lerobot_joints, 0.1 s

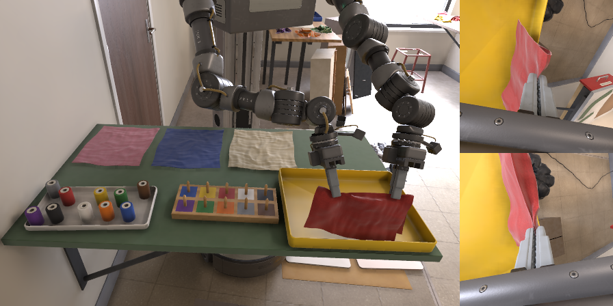R joints 34 12 -36 78 -27 -71 -1, 664 -152 149, 55 -3 -84, 74 -46 50, 2. L joints 59 -18 13 13 0 -47 -118, 741 -22 151, 35 -37 -86, 74 -45 50, 2. Torso joints 946. Base. Camera 1063 -677 664, -73 40 -55, 47 88 1
{"right_j1.pos": 34.0, "right_j2.pos": 11.6, "right_j3.pos": -36.0, "right_j4.pos": 77.8, "right_j5.pos": -26.7, "right_j6.pos": -70.8, "right_j7.pos": -1.3, "right_grip.pos": 2, "left_j1.pos": 59.0, "left_j2.pos": -18.4, "left_j3.pos": 12.6, "left_j4.pos": 12.6, "left_j5.pos": 0.1, "left_j6.pos": -47.1, "left_j7.pos": -118.4, "left_grip.pos": 2, "t1.pos": 945.6, "forward.pos": 0.0, "left.pos": 0.0, "turn_left.pos": 0.0}

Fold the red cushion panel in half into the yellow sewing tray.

{"right_j1.pos": 34.0, "right_j2.pos": 11.7, "right_j3.pos": -36.2, "right_j4.pos": 77.9, "right_j5.pos": -26.5, "right_j6.pos": -70.7, "right_j7.pos": -1.3, "right_grip.pos": 0, "left_j1.pos": 59.1, "left_j2.pos": -18.4, "left_j3.pos": 12.6, "left_j4.pos": 12.5, "left_j5.pos": 0.4, "left_j6.pos": -46.8, "left_j7.pos": -118.6, "left_grip.pos": 0, "t1.pos": 945.6, "forward.pos": -0.2, "left.pos": 0.0, "turn_left.pos": 0.0}
